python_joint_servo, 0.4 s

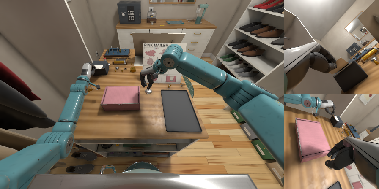R joints 75 25 -66 96 63 -73 27, 516 -24 140, -12 3 -99, 76 65 -7, 14, tips 15 32 124, 21 61 125, 4 61 126. L joints 34 16 -2 69 9 -3 6, 721 348 114, 84 6 -53, -53 -3 -85, 0, tips 15 -41 123, 21 -52 125, 4 -53 125. Torso joints 326. Base. Head 0 50. Camera 139 0 518, 64 0 -77, 0 -100 0
right.servo_j([1.314, 0.431, -1.160, 1.679, 1.091, -1.282, 0.465])
right.gripper.move(0.014)
right.move_thumb(0.015, 0.032, 0.124)
right.move_index(0.021, 0.061, 0.125)
right.move_middle(0.004, 0.061, 0.126)
left.servo_j([0.598, 0.280, -0.041, 1.207, 0.154, -0.044, 0.105])
left.gripper.move(0.000)
left.move_thumb(0.015, -0.041, 0.123)
left.move_index(0.021, -0.052, 0.125)
left.move_middle(0.004, -0.053, 0.125)
torso.move(0.326)
base.move(0.000, 0.000, 0.000)
head.move(-0.001, 0.872)

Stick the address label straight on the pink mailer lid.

right.servo_j([1.314, 0.432, -1.160, 1.682, 1.090, -1.283, 0.466])
right.move_index(0.021, 0.061, 0.126)
left.servo_j([0.474, 0.302, 0.003, 1.551, 0.080, -0.265, 0.197])
left.move_thumb(0.015, -0.048, 0.121)
left.move_index(0.020, -0.046, 0.122)
left.move_middle(0.005, -0.050, 0.124)
head.move(-0.003, 0.872)
